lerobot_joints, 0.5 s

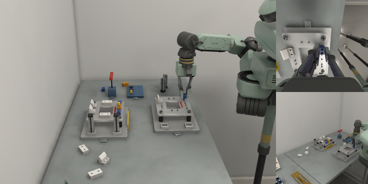R joints 103 106 -60 131 -58 100 -62, 483 -159 89, 0 0 -100, -99 -14 0, 15. Torso joints 569. Base. Camera 537 1150 669, 11 -91 -40, -99 -12 -1
{"j1.pos": 102.6, "j2.pos": 105.6, "j3.pos": -60.2, "j4.pos": 131.4, "j5.pos": -58.4, "j6.pos": 100.4, "j7.pos": -62.1, "grip.pos": 12, "t1.pos": 568.8, "forward.pos": 0.0, "left.pos": 0.0, "turn_left.pos": 0.0}

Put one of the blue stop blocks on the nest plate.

{"j1.pos": 102.7, "j2.pos": 104.7, "j3.pos": -61.8, "j4.pos": 132.7, "j5.pos": -60.0, "j6.pos": 99.5, "j7.pos": -61.9, "grip.pos": 0, "t1.pos": 568.8, "forward.pos": -0.2, "left.pos": -0.2, "turn_left.pos": 0.0}
